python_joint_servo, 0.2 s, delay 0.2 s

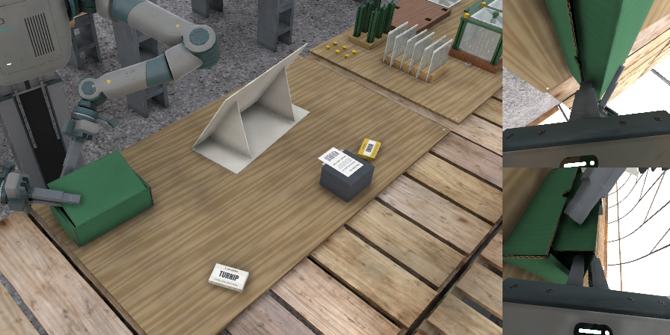R joints 28 53 -55 120 -132 14 -72, 577 -96 95, 56 79 -23, 32 5 95, 8. L joints 82 25 -112 134 15 -56 40, 484 -85 101, 44 -65 -62, 86 12 49, 0. Torso joints 759. Base. Camera 1588 -305 1083, -57 46 -68, 61 79 2
right.servo_j([0.490, 0.921, -0.954, 2.098, -2.310, 0.240, -1.255])
right.gripper.move(0.008)
left.servo_j([1.439, 0.442, -1.949, 2.343, 0.261, -0.986, 0.707])
left.gripper.move(0.000)
torso.move(0.759)
base.move(0.000, 0.000, 0.000)

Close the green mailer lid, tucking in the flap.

right.servo_j([0.462, 0.922, -0.965, 2.087, -2.375, 0.173, -1.256])
right.gripper.move(0.005)
left.servo_j([1.429, 0.438, -1.950, 2.346, 0.242, -1.005, 0.707])
torso.move(0.758)
